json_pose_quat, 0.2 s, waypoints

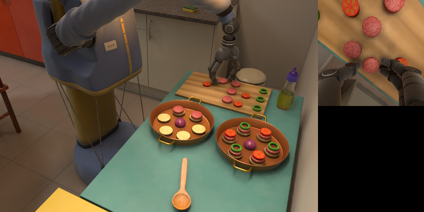R 640 228 35, 0 0 -100, -64 -77 0, 53, tips 0 -38 177, 15 37 178, -15 37 178. Base. Camera 1136 -894 729, -51 63 -59, 78 62 0
{"arm": {"position": [0.640, 0.228, 0.035], "rotation": [0.001, -0.940, 0.340, 0.000], "gripper": 0.053, "thumb": [0.000, -0.038, 0.177], "index": [0.015, 0.037, 0.178], "middle": [-0.015, 0.037, 0.178]}, "base": [0.000, 0.000, 0.000]}

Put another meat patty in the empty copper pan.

{"arm": {"position": [0.640, 0.227, 0.033], "rotation": [0.001, -0.940, 0.340, -0.003], "thumb": [0.000, -0.039, 0.177]}}
